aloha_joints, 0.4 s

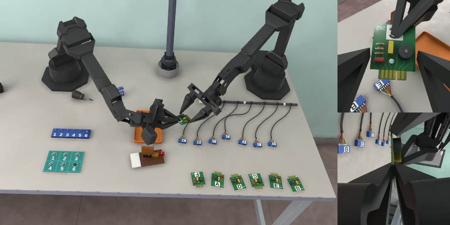R joints 38 36 83 90 57 -32, 413 26 137, -14 95 -27, -17 24 96, 0. L joints 51 9 116 153 4 29, 388 60 132, 51 -67 -53, -78 -63 5, 48. Camera 1088 -57 967, -65 5 -76, 0 100 6
[0.884, 0.164, 2.025, 2.674, 0.065, 0.501, 0.73, 0.669, 0.626, 1.449, 1.566, 0.989, -0.561, 0.01]

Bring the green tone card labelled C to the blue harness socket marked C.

[0.885, 0.164, 2.025, 2.702, 0.065, 0.477, 0.89, 0.669, 0.626, 1.449, 1.566, 0.988, -0.558, 0.00]
